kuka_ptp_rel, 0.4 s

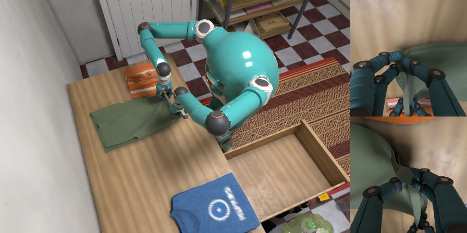R joints 96 61 -68 128 -97 88 91, 401 -117 862, 8 2 -100, -100 5 -7, 0, tips 0 -7 142, 12 7 145, -12 7 144. L joints 128 49 -103 122 -87 57 94, 395 25 863, 6 -12 -99, 100 -4 7, 0, tips 0 -3 143, 12 -19 143, -12 -7 148. Torso joints 412. Base. Camera 721 679 2103, -22 -45 -86, -88 47 -2

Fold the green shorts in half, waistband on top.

R: PTP_REL {A1 0.69, A2 0.40, A3 0.92, A4 -0.53, A5 1.54, A6 0.23, A7 -0.78}
L: PTP_REL {A1 0.16, A2 -0.15, A3 0.83, A4 -1.63, A5 2.37, A6 1.32, A7 -2.03}
L: GRIP(0.6)
SET_torso({t1 1.7})
